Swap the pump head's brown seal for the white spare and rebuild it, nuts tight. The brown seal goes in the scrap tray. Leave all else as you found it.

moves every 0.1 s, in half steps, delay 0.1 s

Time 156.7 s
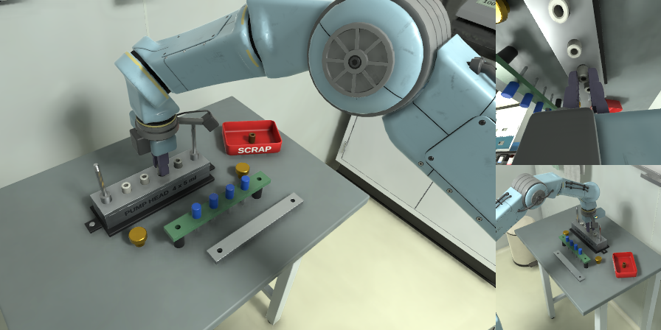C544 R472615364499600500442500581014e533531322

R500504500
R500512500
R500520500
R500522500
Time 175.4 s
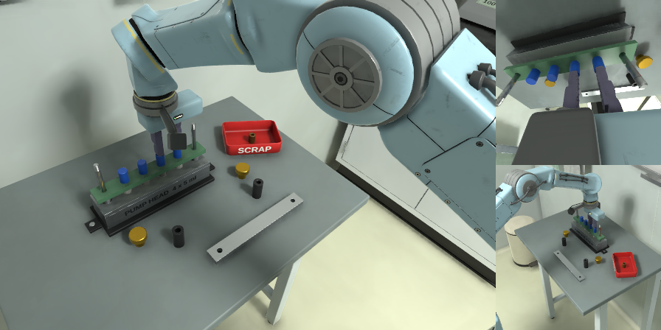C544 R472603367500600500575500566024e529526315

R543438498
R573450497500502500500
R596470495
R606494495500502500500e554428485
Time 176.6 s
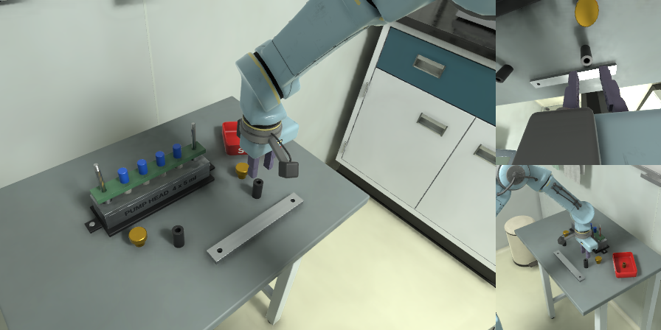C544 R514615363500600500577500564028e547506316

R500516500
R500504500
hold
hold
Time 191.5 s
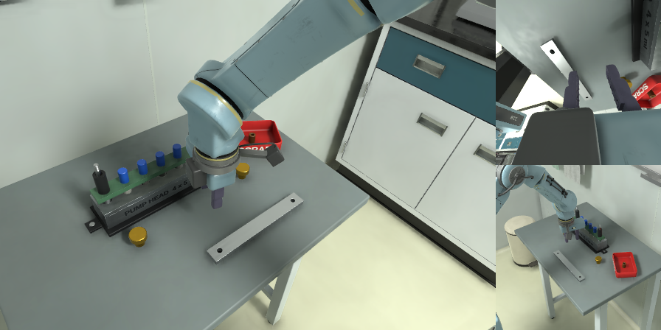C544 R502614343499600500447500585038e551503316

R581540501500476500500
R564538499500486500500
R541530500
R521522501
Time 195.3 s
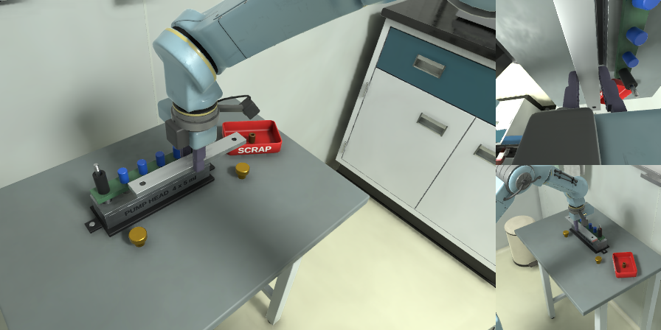C544 R484599355499600500434500575027e546510318

R425470522
R439482519
R460494514
R477504508
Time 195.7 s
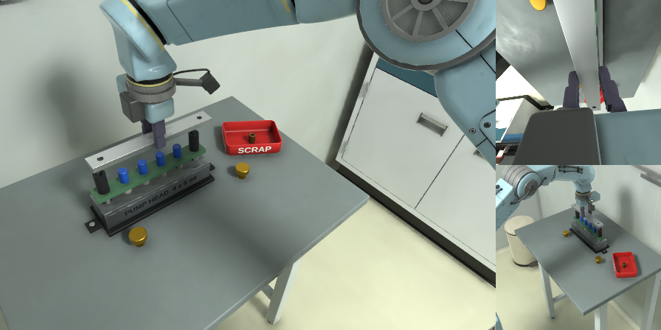C544 R471594360499600500434500575027e537520319

R491506504
hold
hold
hold
hold
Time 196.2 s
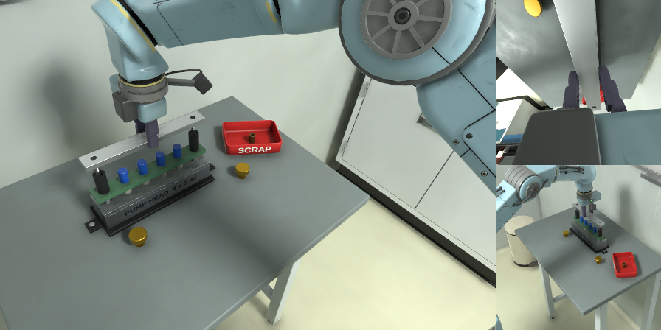C544 R470595360499600500434500575027e536521319

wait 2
R500502500
R500508500
R500510500
R500508500
R500504500
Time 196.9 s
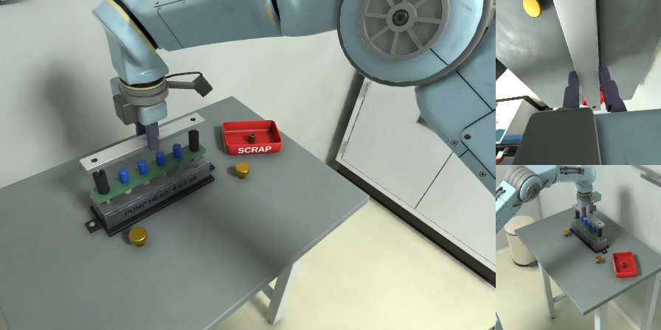C544 R470597360499600500434500575027e536522319

hold
hold
hold
R500506500
R500512500
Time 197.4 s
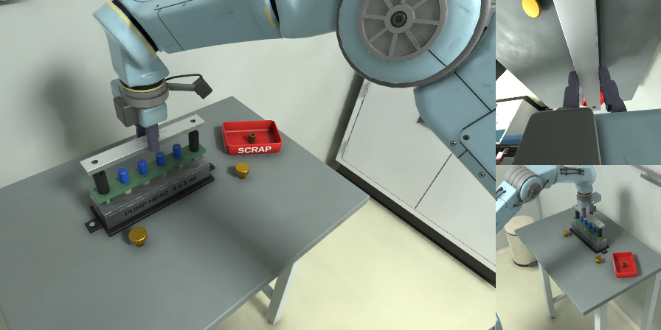C544 R470597360499600500434500575027e536522320

R500514500
R502512500
hold
hold
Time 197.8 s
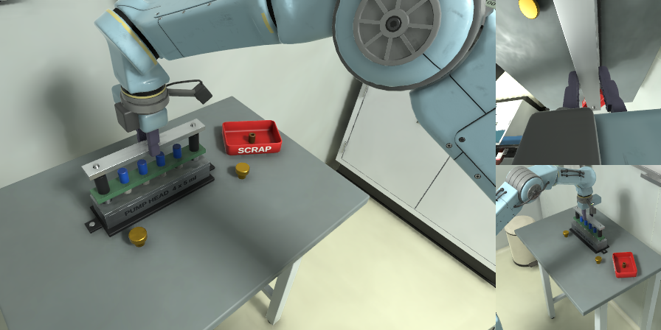C544 R470600360499600500434500575027e536523320

hold
R500504500
R500510500500500500510
R500508500
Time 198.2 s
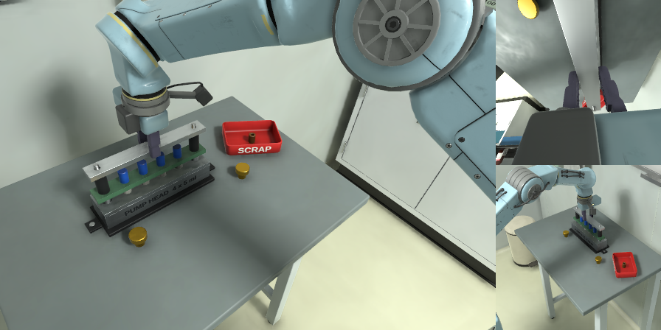C544 R470601360499600500434500575027e536523320

hold
R500500500
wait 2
R501492498
R503480495
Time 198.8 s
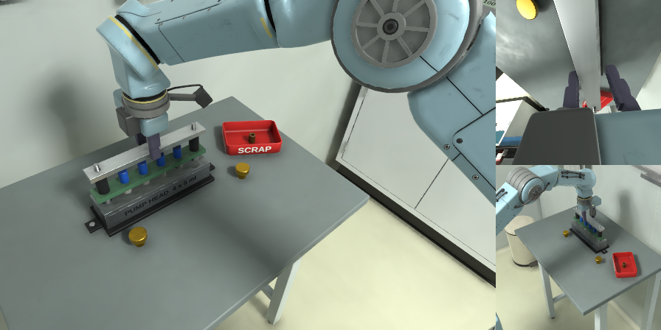C544 R470601360499600500434500575037e536523320

R502458489500504500500
R498442482500512500504
R493444461500524500500
R487462437500538500500
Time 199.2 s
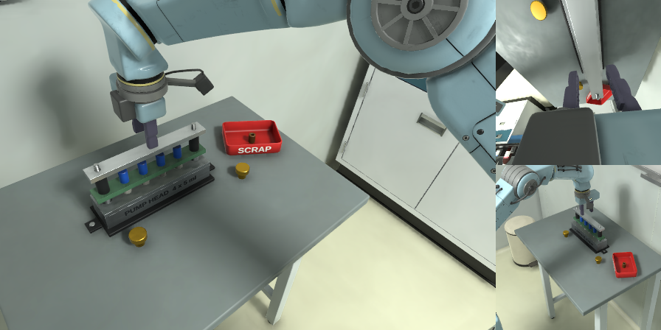C544 R469591355499600500442499582041e537517316

R483492420500556500500
R484522415500570500500
R486552423500578500500
R487572437500580500500
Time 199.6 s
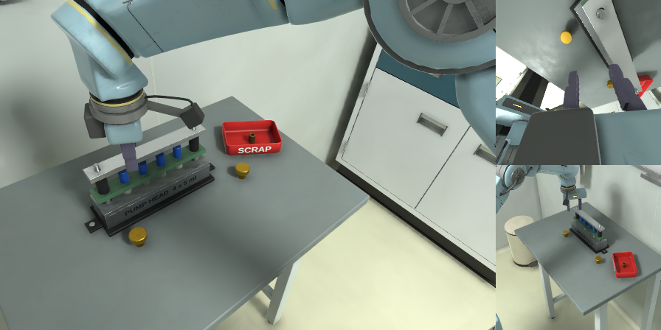C544 R465594338499600500488500599041e533512305

R491586455500572498500
R494588468500560500500
R498578482500544500500
R498562492500526500500
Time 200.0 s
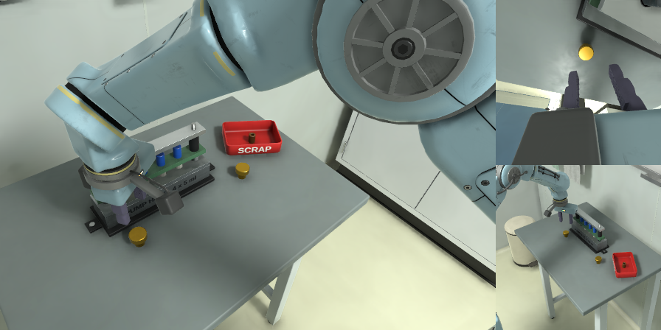C544 R464613331499600500533500594041e526518300

R499546496500512500500
R500528498
R500512500
hold
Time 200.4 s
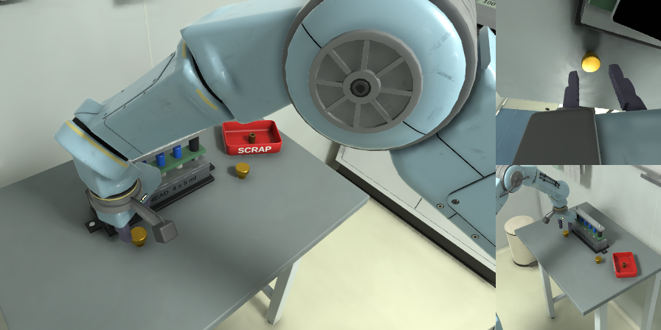C544 R464620330499600500538500593041e524522301

hold
hold
R502510501
R502520501
R500528502
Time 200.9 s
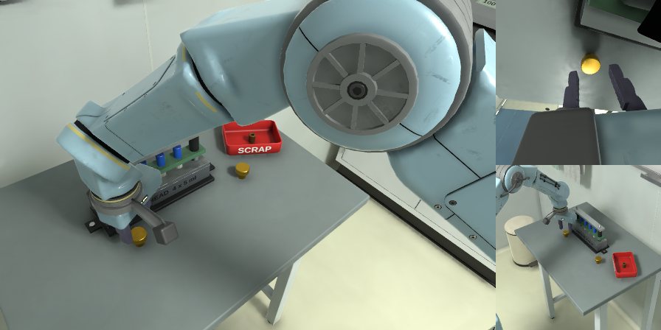C544 R464622330499600500538500593041e523523301

R500530502
R501524504
R503514505
hold
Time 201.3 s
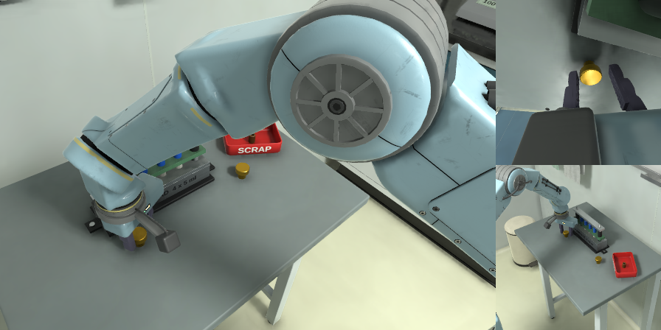C544 R464627331499600500538500593041e522526302

hold
hold
R500500500500500500460
hold
hold
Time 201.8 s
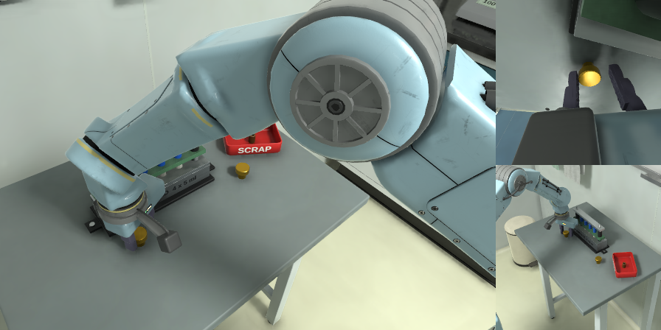C544 R464627331499600500538500593038e522526302

hold
hold
hold
hold
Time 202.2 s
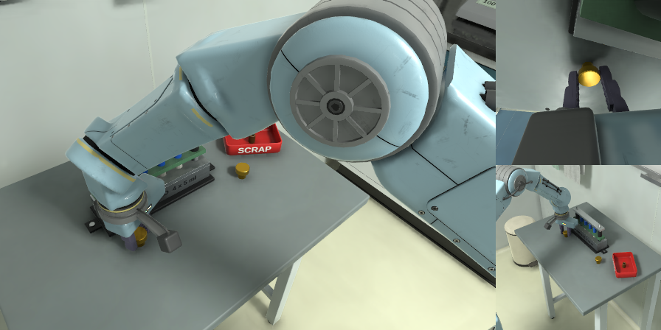C544 R464627331499600500538500593029e522526302

hold
R500484500e500492492
R500466500
R500440500
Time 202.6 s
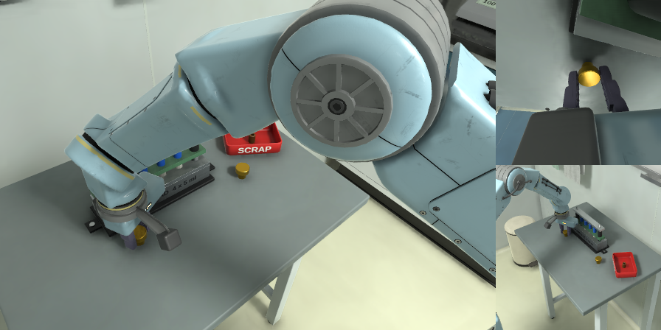C544 R464624331499600500538500593028e523524301

R500420502500498500500
R499410502500478500500
R495410505500454500500
R492424510500428500500
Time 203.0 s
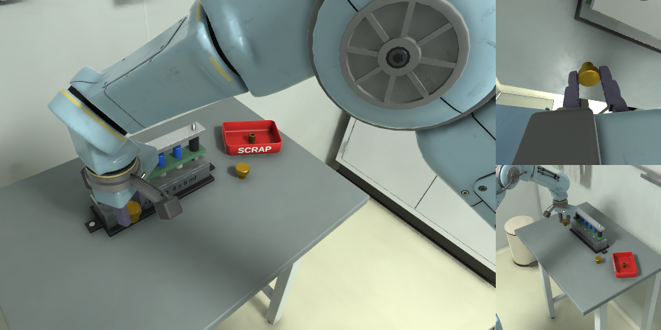C544 R464605332499600500521500598028e528515300

R489440515500410500500
R486454520500404498500
R483462523500406500500
R477468526500408500500
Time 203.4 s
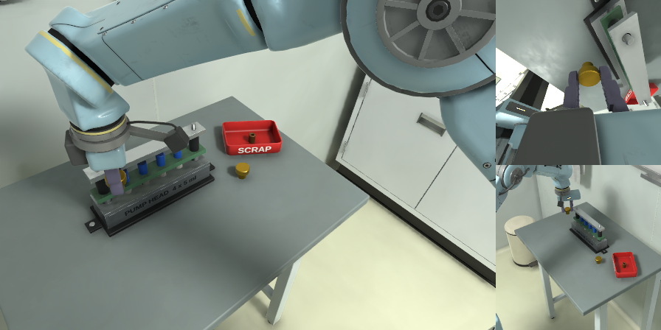C544 R461594336499600500454500589028e531515306

R476472530500410500500
R474484535500418500500
R471494540500428500500
R475506535500452500500
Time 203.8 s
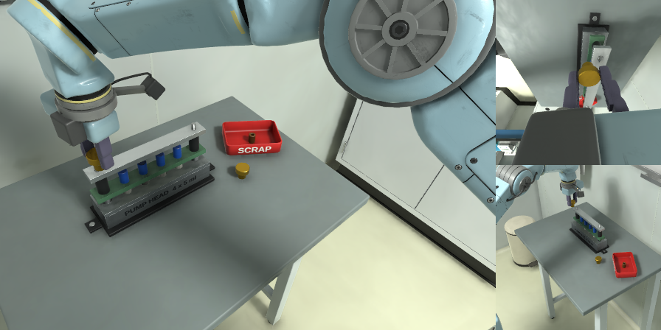C544 R456590342499600500414499551028e530520310

R484516520500476500500
R494512510500490500500
hold
hold
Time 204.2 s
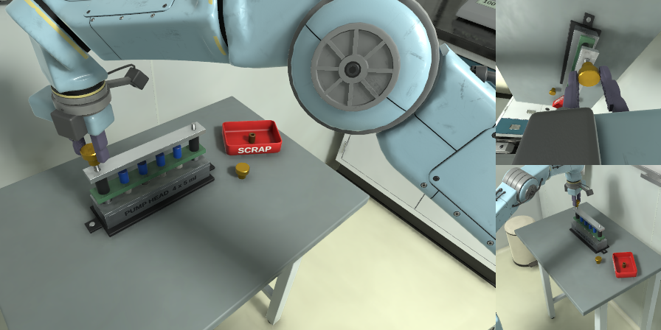C544 R454592347500600500406500535028e527529313

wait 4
R500506498
R500512498
R500516500
R500514500
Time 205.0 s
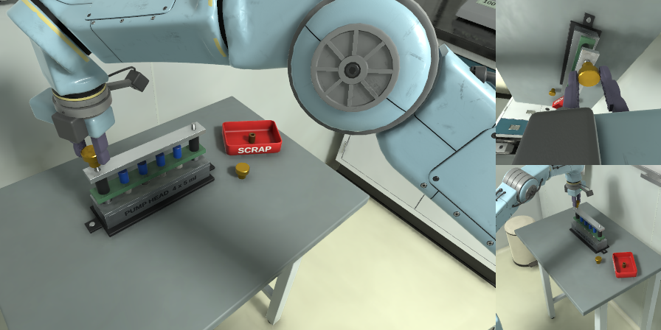C544 R454593347500600500406500535028e526529313

R500508500
hold
hold
R497502497500526500500
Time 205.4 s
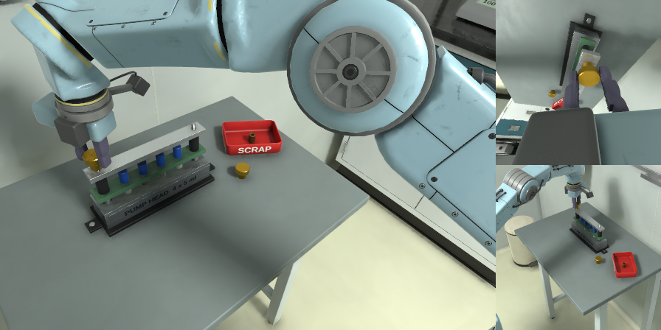C544 R454595347500600500406500535028e526530313

R496502493500556500500
R494500491500580502500
R490500492500598502500
R488500493500604500500
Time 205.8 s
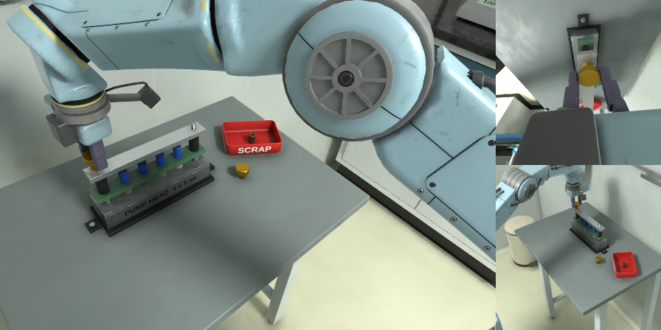C544 R452595345499600500440500580028e525529310

R486500495500606500500
R487500497500606502500
R485500499500606500500
R486500503500604500500
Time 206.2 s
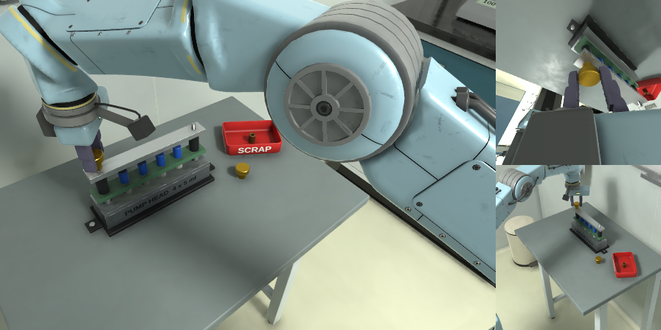C544 R450595344499600499515501599028e521532307

R487500505500606500500
R490500509500606500500
R490500511500606500500
R493500512500606500500
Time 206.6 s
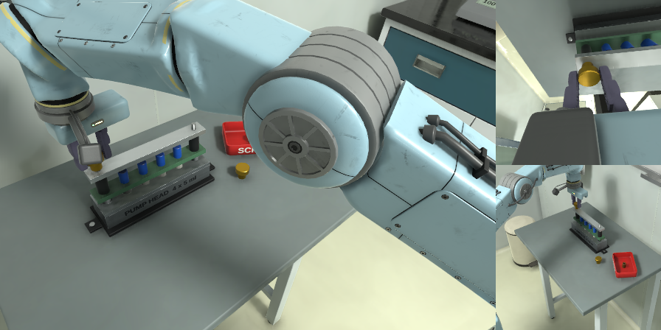C544 R448595345499600499575501566028e519536305

R495500514500606500500
R497500513500604500500
R501500514500604502500
R503500514500606502500
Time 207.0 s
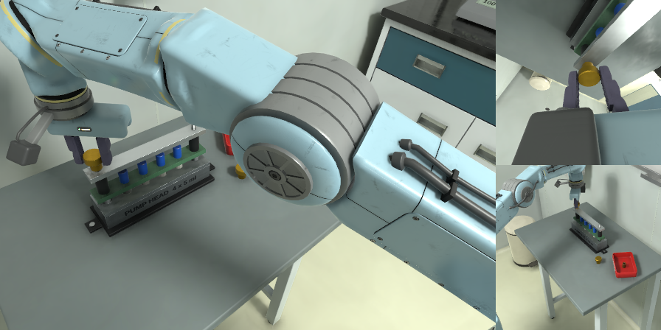C544 R447595348499600500598501482028e517542305

R505500513500606502500
R509500510500606500500
R511500510500606500500
R512500507500604500500
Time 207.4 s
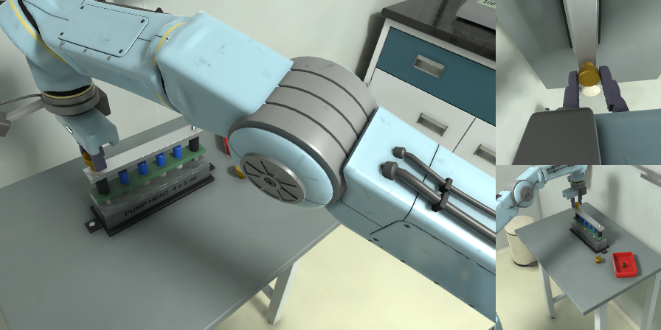C544 R448595351499600500556501417028e516542305

R514500505500602500500
R513500501500600500500
R512500499500598500500
R512500497500588500500e501478487
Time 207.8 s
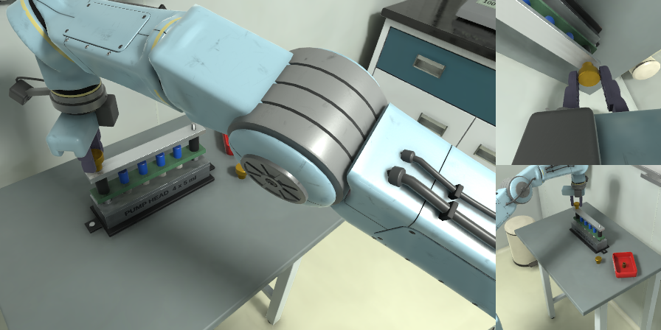C544 R450595351499600500492500400028e516540303

R509500496500572500512
R505500497500544500500
hold
hold
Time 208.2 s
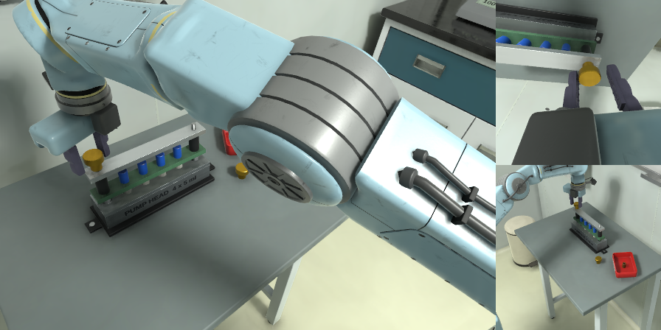C544 R452595351499600500450500413041e516537301

hold
hold
R499502502498472500500
R496502507498442500500
R490502509500420500500
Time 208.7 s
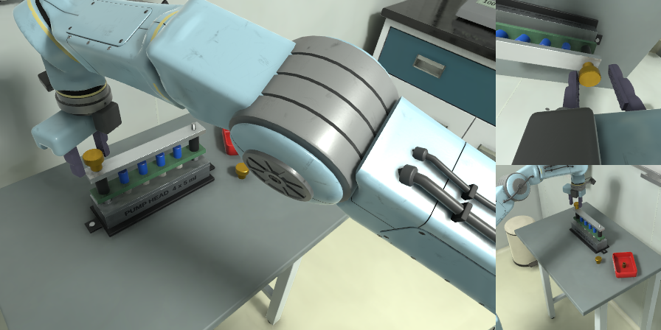C544 R452595351499600499463499407041e517537302

R485500506502406500500
R484498500502398500500
R485500496502396501500
R486500493503396503500
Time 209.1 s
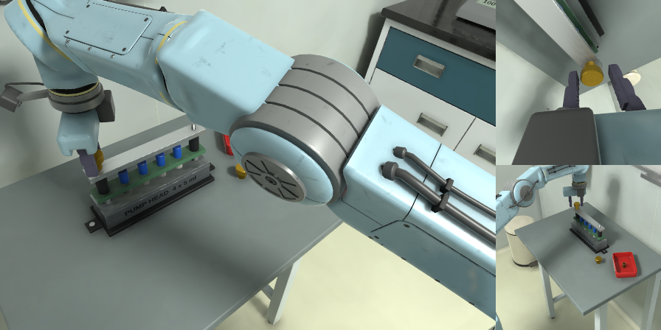C544 R448595352498600501542501409041e517543306

R487500489502394501500
R490500486502394500500
R492500485502394500500
R496498484501396498500
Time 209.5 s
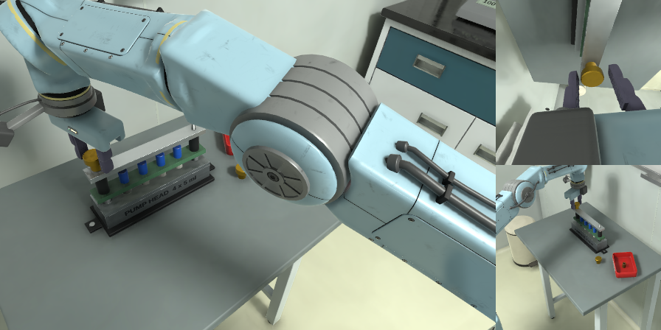C544 R446595350497600501591503458041e517542306

R498500484501396496500
R502502483501396496500
R506500484499394496500
R509498486500390498500
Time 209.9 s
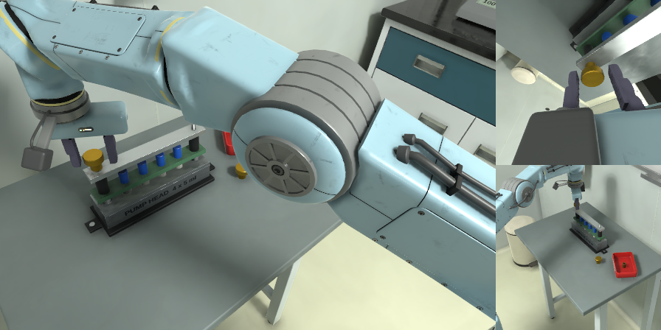C544 R446595346499600500594501535041e517541305

R512502489500390500500
R514500488500390500500
R517500492500390500500
R517500496500390500500
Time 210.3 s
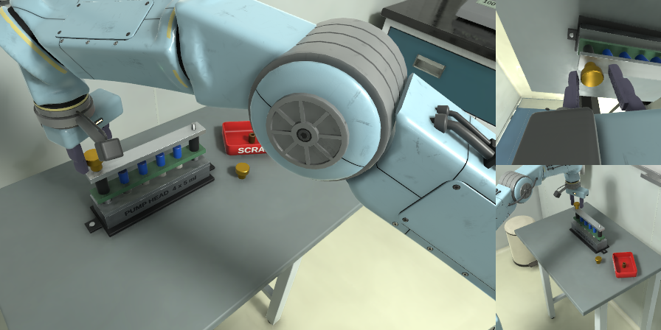C544 R449595343499600500526501596041e521533306

R517498502500390500500
R515500504500392500500
R516500506500392500500
R514498509500394500500
